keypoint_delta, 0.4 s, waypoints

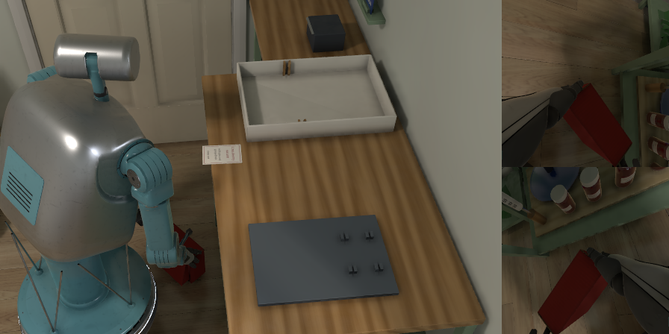R -247 1837 1314, -39 39 83, 52 84 -15, 30, tips 56 104 75, 27 142 98, 5 154 101. L -313 1835 1379, 84 37 -40, 13 -85 -51, 29, tips 55 -104 74, 26 -142 98, 5 -153 102. Base. Camera 2049, 1 73 68, 100 -1 0

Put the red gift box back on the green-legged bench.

R495499506506505499489481506t500500500i499498502m500487513 L507499496499504505505480489t500500501i500500500m500516514 B495497472
